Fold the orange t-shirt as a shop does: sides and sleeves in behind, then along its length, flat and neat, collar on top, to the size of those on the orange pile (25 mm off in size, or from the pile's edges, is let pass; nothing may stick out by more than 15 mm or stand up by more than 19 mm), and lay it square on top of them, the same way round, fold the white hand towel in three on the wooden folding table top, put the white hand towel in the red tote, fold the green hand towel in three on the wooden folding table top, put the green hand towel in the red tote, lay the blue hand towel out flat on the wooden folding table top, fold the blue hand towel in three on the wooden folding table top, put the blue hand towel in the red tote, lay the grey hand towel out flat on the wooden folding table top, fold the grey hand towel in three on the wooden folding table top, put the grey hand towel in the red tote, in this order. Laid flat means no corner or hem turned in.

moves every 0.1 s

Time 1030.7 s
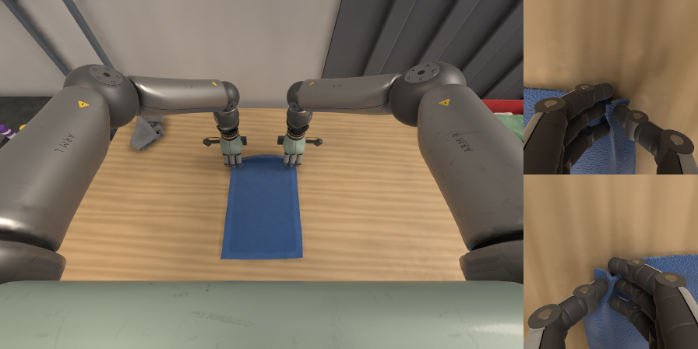C558 R529668373500600500498500400011t500485644i523511646m500514647r477508646e567556321 L474668374500600500501500600012t500515644i523489646m500485646r477489646e435557322 E500557

R500500502t500479501i500519501m500518499r500523501 L500499502t500522502i500481501m500481500r500481501
R500499502i500515500m500518499r500518500 L499499501t500514501i500485500m500483500r500483500
R500499501t500493500m500515499 L499499501t500509500m500488500r500487500
R500499501t500496500i500505500m500511499r500506500 L500500501i500495500m500492500r500489500
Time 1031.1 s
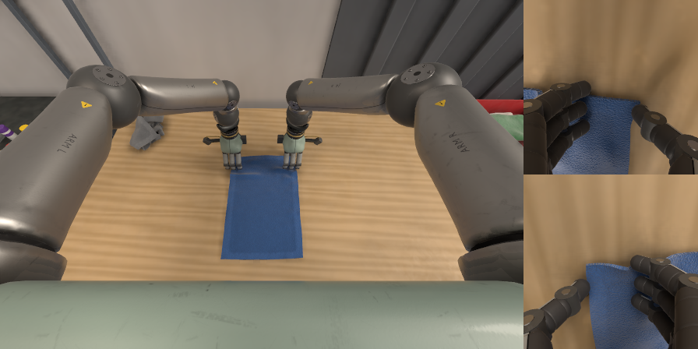C558 R529668374500600500499500400048t500469645i523529647m500534646r477529647e565556321 L474668375500600500501500600048t500532645i523471646m500466646r477469646e436557322 E500557

R500500502t500499500m500501500r500502500 L500500502t500502500m500495500r500493500
R501500502m500496501 L500499502m500498500
R501500501m500495501 L500500502t500499500m500501500
R500500502m500496501 L500500502r500500501
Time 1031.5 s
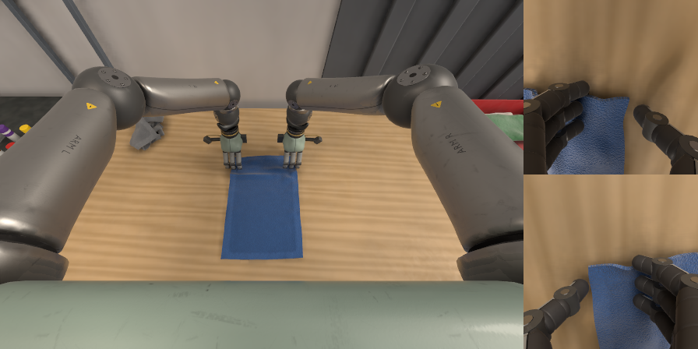C558 R529668375500600500499500400047t500468645i523530647m500532647r477531647e564557321 L474668376500600500501500600052t500533645i523470647m500463646r477464646e437558322 E500557

R500500502m500497500 L500500502m500504500r500503500
R500500502m500497500 L500500502m500505500r500504500
R500500502 L500500502m500505500r500505500
R500500502 L500500502m500505500r500504500
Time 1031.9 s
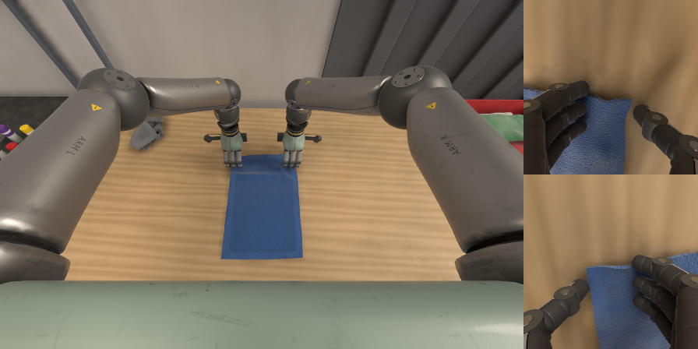C558 R529669377500600500499500400045t500468645i523530647m500530647r477531647e563557321 L474668378500600500501500600048t500533645i523470647m500467646r477468647e439558322 E500557

R501500502 L500500501r500503500
Lr500503500
Lm500503501
R500500499r500499500
hold
L500501499
hold
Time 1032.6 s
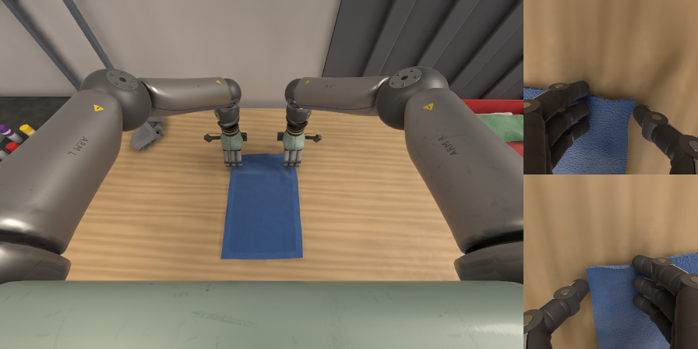C558 R529669378500600500499500400045t500468645i523530647m500530647r477530647e562558322 L474668378500600500501500600045t500533645i523470647m500470647r477471647e440558322 E500557

Rm500499500 Lm500501500r500499500
hold
R500499499t500501500i500499500r500499500 L500500499t500498500i500501500r500501500
R500493498t500503500i500498500m500498500r500498500 L500493499t500497499m500503499
R500485497t500507498i500496499m500496499r500497499 L500486497t500494499i500503500m500505499r500503500
R500479494t500501500i500499500m500499500r500499500 L499480494t500499500i500501500m500500499r500499500
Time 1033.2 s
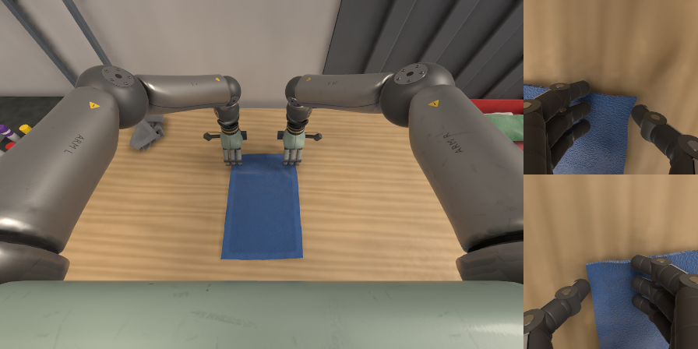C558 R529666377500600500498500400041t500470645i523528647m500528646r477529646e564555321 L474666378500600500501500600040t500530644i523471646m500473646r477472646e438556322 E500557

R500476490i500501500m500501500 L499477490m500498500r500499500
R500480489 L499480489i500499500
R500490493i500501500
Rt500499500 L500498498
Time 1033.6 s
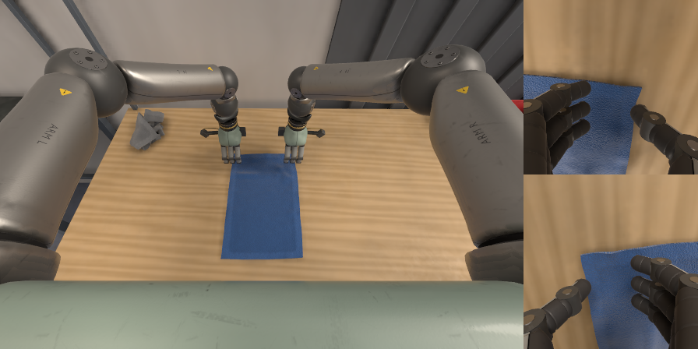C558 R529658374500600501498501400041t500470645i523529647m500529646r477529646e569550321 L474658375500600501501499600041t500530645i523471646m500471646r477471646e433551322 E500557

Lt500501500
hold
hold
R500497497 L501497497
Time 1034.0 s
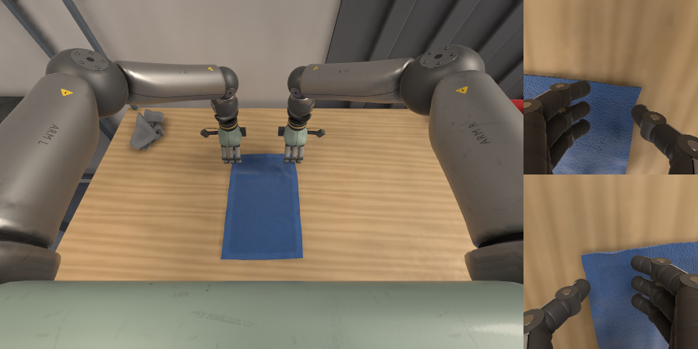C558 R529659374500600500499500400042t500470645i523529647m500529646r477529646e568550321 L474659375500600500501500600042t500530645i523471646m500471646r477471646e433551322 E500557

R498493494 L504492494
R495488490 L508488489
R493484485 L510485484
R494484481 L511484481
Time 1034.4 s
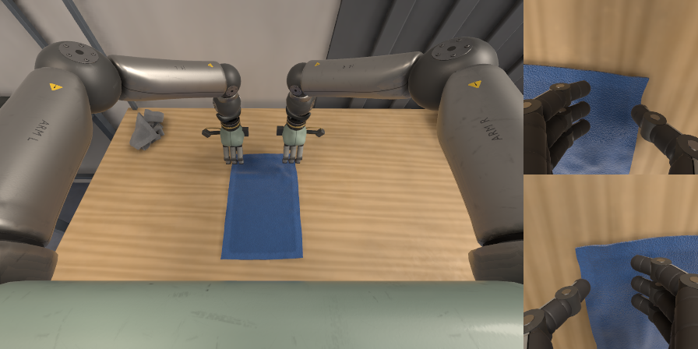C558 R527654370500600501498501400042t500469645i523529647m500529646r477529646e571546321 L477655371500600501501499600042t500531645i523471646m500471646r477471646e431548322 E500557

R494487477 L509486478
R495491474 L507491474
R497497473 L504496472
R498500473 L503499472
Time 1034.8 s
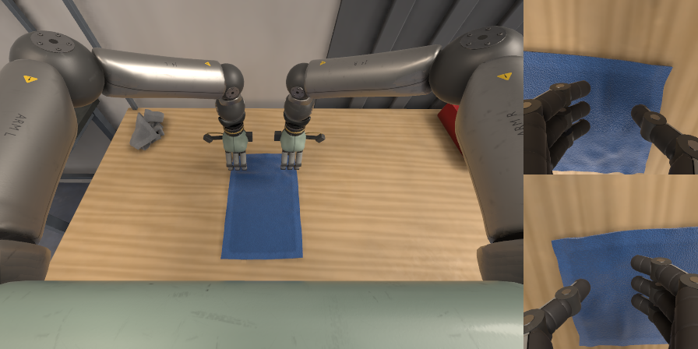C558 R525651360500600501499501400042t500469645i523529647m500529646r477529646e576543320 L480651361500600501501499600042t500531645i523471646m500471646r477471646e426545321 E500557

R499502475 L501502475
R500502479 L500503479
R500501487 L500501487
hold
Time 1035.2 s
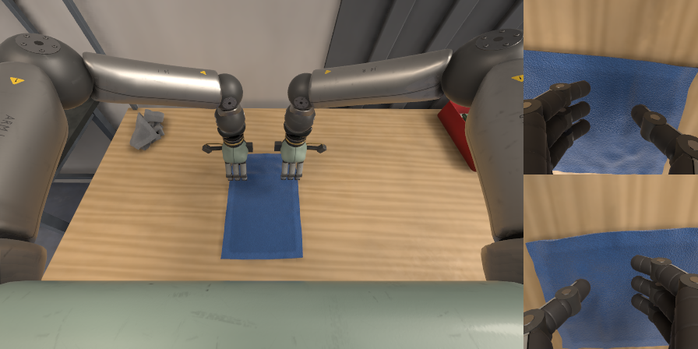C558 R524652352500600501499501400042t500469645i523529647m500529646r477529646e580544319 L480652352500600501501499600042t500531645i523471646m500471646r477471646e423545321 E500557

hold
R500500499
hold
hold
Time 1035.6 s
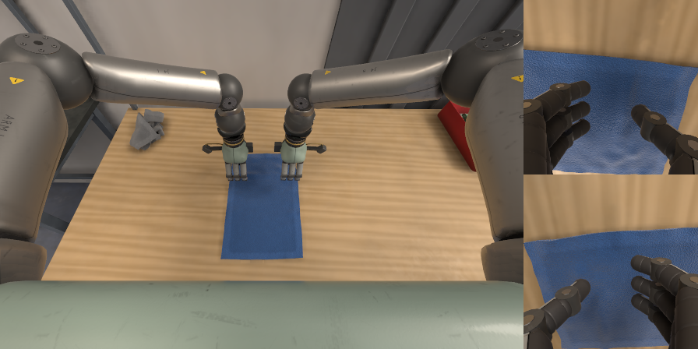C558 R524652352500600501499501400042t500469645i523529647m500529646r477529646e580544319 L480652352500600500501500600042t500531645i523471646m500471646r477471646e423545320 E500557

hold
hold
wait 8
R500504499 L499505498
R500510498 L499511497500501500500
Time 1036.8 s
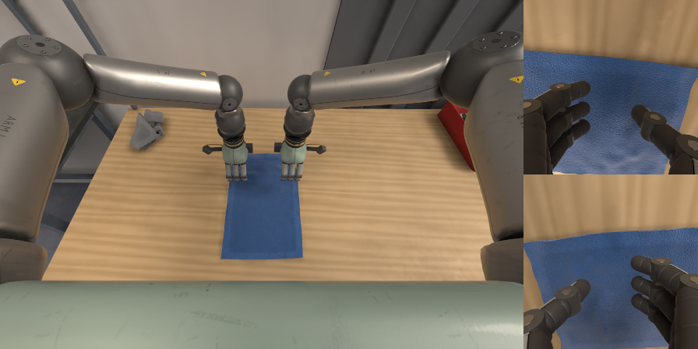C558 R524653352500600500499500400042t500469645i523529647m500529646r477529646e580544319 L480653352500600500501500600042t500531645i523471646m500471646r477471646e423546321 E500557

R500517498 L500517497
R500521499499500500500 L500521497
R500523498 L500523496
R500523498e491513502 L500523497
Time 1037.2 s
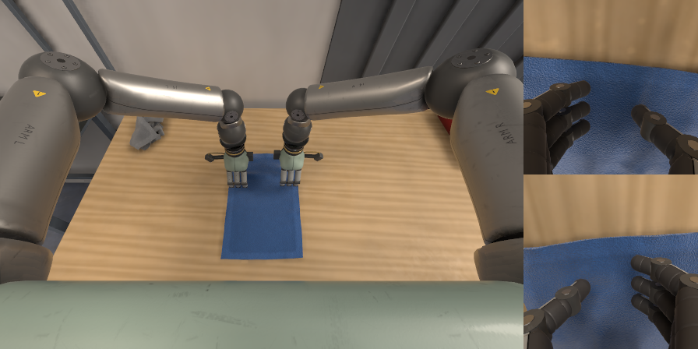C558 R524661351500600499499499400042t500469645i523529647m500529646r477529646e578550319 L480662351500600500502500600042t500531645i523471646m500471646r477471646e424551321 E500557

R500518499 L500518498500500500500
R500512499 L500513498
R500506498 L500506499
R500502498
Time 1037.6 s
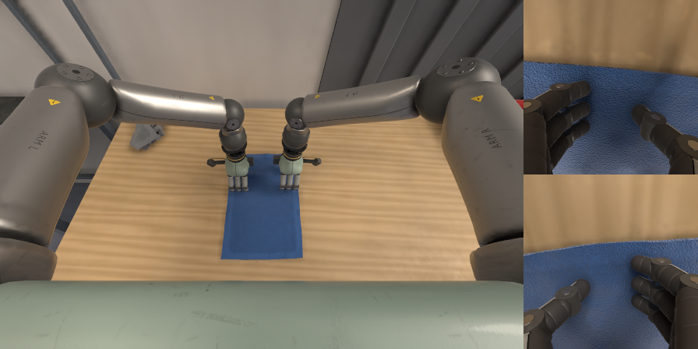C558 R524668351500600499499499400042t500469645i523529647m500529646r477529646e576553320 L480668351500600500502500600042t500531645i523471646m500471646r477471646e426556321 E500557

hold
hold
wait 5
L499500499
R500501499 L499501499
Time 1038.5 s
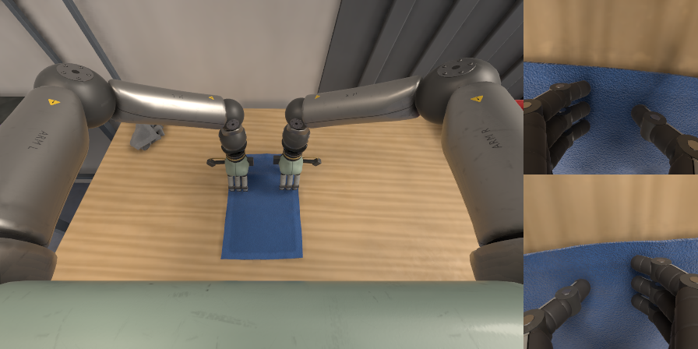C558 R524668351500600499498499400042t500469645i523529647m500529646r477529646e576554320 L480668351500600500502500600042t500531645i523471646m500471646r477471646e426556321 E500557

R500502499 L500502499
R500502499 L500502499
R500502499 L500502499
hold
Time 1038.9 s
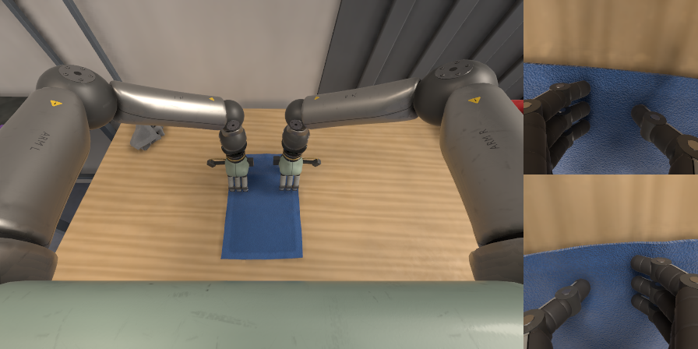C558 R524669351500600499499499400042t500469645i523529646m500529646r477529646e576554320 L480669351500600500502500600042t500531645i523471646m500471646r477471646e426556321 E500557

Rr500501500
R500502499 L500502499
hold
Lm500500501
hold
Rr500501501 Lt500501501
Li500500501
Ri500501501
Rm500501501
Rt500503500i500497500m500497500r500497500 Lt500496500i500503500m500504500r500503500
Rt500505500i500495500m500495500r500495500 Lt500494500i500506500m500506500r500505500
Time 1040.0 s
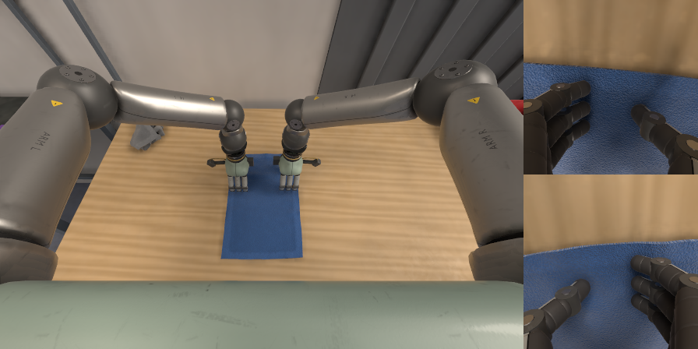C558 R524669352500600499499499400042t500469645i523529647m500529647r477529647e576554320 L480669352500600500502500600042t500530645i523471647m500471647r477471646e426556321 E500557

Rm500495500r500495500
Rt500505500i500495500m500495500r500495500 Lt500494500i500506500m500506500r500504500
Rt500505500i500495500m500495500r500495500 Lt500494500i500505500m500506500r500504500
Ri500495500m500495500r500495500 L500501499t500494500i500505500m500506500r500504500
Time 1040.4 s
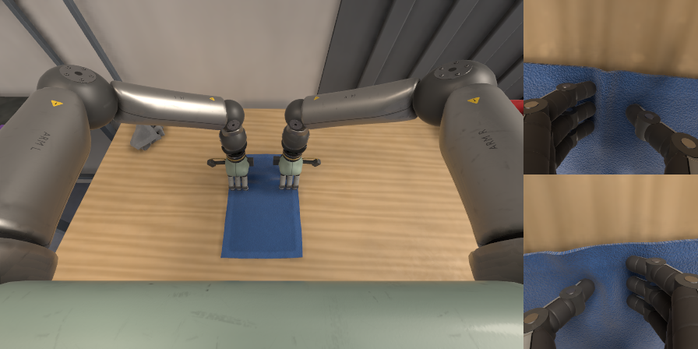C558 R524669352500600499499499400031t500475645i523523646m500523647r477523647e576554320 L480669352500600500502500600029t500524645i523477647m500478647r477477646e426556321 E500557

R501502500t500505500i500495500m500495500r500495500 Lt500494500i500505500m500506500r500504500
Rt500505500i500496500m500495500r500495500 L500502499t500494500i500505500m500506500r500504501
Ri500496500m500495500r500495500 Lt500494500i500505500m500506500r500504501
Rt500505500i500496500m500495500r500495500 Lt500494500i500505500m500506500r500505500
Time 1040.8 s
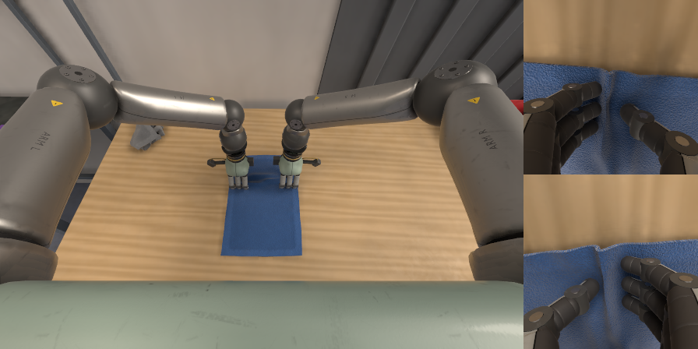C558 R524669352500600499499499400022t500479645i523519646m500519647r477518647e576554320 L480669352500600500502500600019t500519645i523482647m500483647r477480647e426556321 E500557

Ri500496500m500495500r500495500 Lt500494500i500505500m500506500r500506500
Rt500505500i500496500m500495500r500495500 Lt500494500i500505500m500507500r500506500
Rt500505500i500496500m500495500r500495500 Lt500494499i500505500m500507499r500506500
Ri500496501m500495500r500495500 Lt500493499i500505500m500508499r500506500
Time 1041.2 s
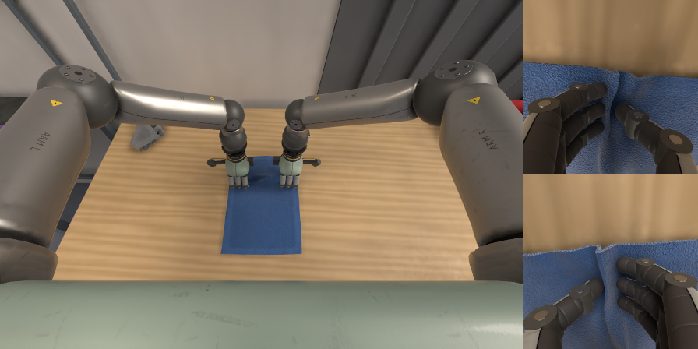C558 R524669352500600499499499400012t500484645i523514646m500513647r477512647e576554320 L480669352500600500502500600009t500514646i523488647m500487648r477488647e426556321 E500557

Rt500505500i500496501m500495500r500495500 Lt500498500i500505500m500503499r500506500
Rt500505500i500496500m500494500r500495500 L499502499i500506500r500506500
Rt500505500i500495500m500494500r500495500 Lt500499499i500506499r500507499
Rt500503500i500495500m500493499r500495500 Li500506499r500507499
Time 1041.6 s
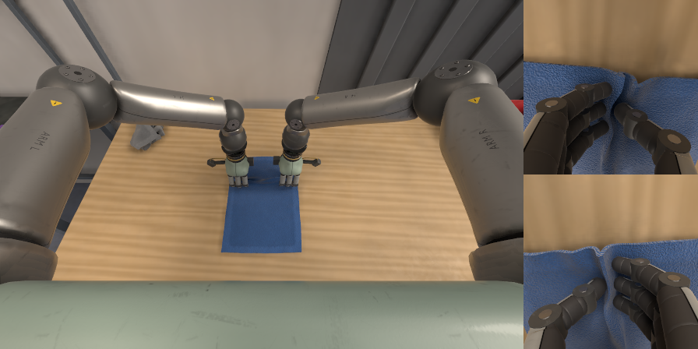C558 R524669352500600499499499400007t500486645i523510647m500510648r477508647e576554320 L480669352500600500502500600007t500513646i523492647m500488648r477492648e426556321 E500557

R501502499t500501500i500495500m500497499r500494500 Li500506500r500507499
Rt500501499i500494499r500494499 Li500506500
R501502500i500494500r500494499 Lt500496498i500501499m500504498r500503498
Ri500494500 Lt500492497i500503498m500506498r500505497
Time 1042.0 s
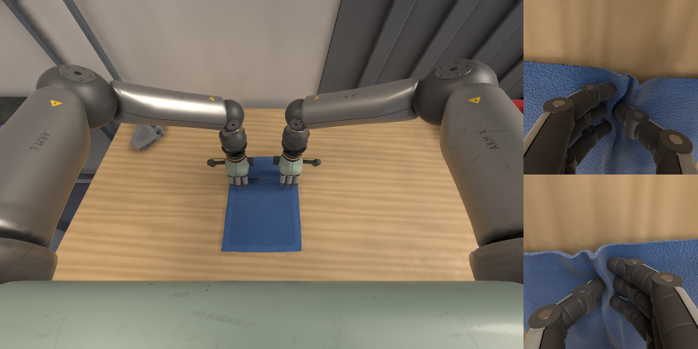C558 R524669352500600499499499400007t500485646i523505647m500509648r477504647e576554320 L480669352500600500502500600007t500514645i523496647m500489647r477496648e426556321 E500557

Rt500504498i500499499m500496498r500497498 L499501500t500488495i500504497m500507497r500507496
Rt500509497i500498498m500494498r500495498 Lt500487495i500505497m500508497
Rt500513495i500496497m500492497r500494497 L500502499
Rt500513495r500493497 Li500503499
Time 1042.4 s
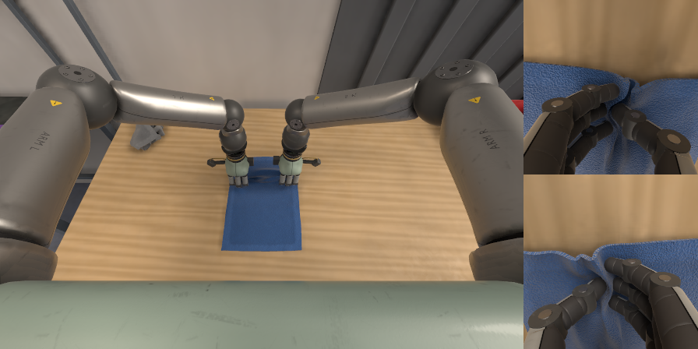C558 R524669352500600499499499400004t500487645i523502646m500508647r477503647e576554320 L480669352500600500502500600003t500510644i523499645m500489647r477497646e426556321 E500557

hold
L499502499r500506498
hold
R501502499
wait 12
R502503499
hold
R501502499
L499503499
hold
L499502499
hold
hold
R501494498 L500494498
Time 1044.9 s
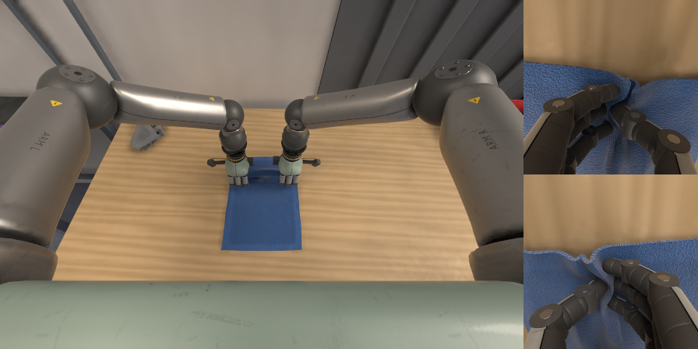C558 R524669352500600500499500400004t500488645i523501645m500509647r477502646e576554320 L480669352500600500502500600004t500510644i523500645m500489647r477497647e426556321 E500557

R501485496 L500485497
R501477495501500499500 L500477495
R501472493 L500473493500499501500
R500469492 L499470492
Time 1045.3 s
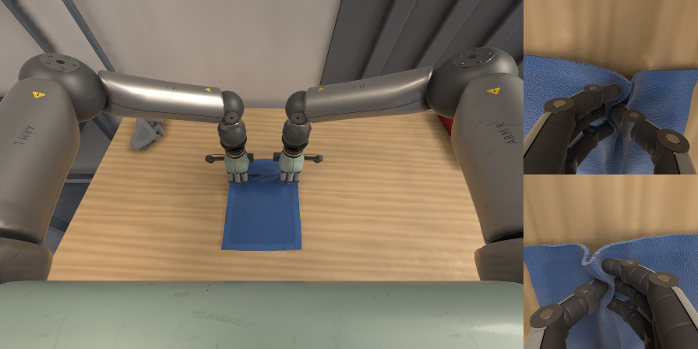C558 R524660349500600500499500400003t500488645i523501645m500509647r477501646e579549319 L480660350500600500501500600002t500509644i523501645m500489647r477498646e423551320 E500557

R500469491 L500469491
R500469490 L500468491
R500469490 L499469491
R500469489 L500469490
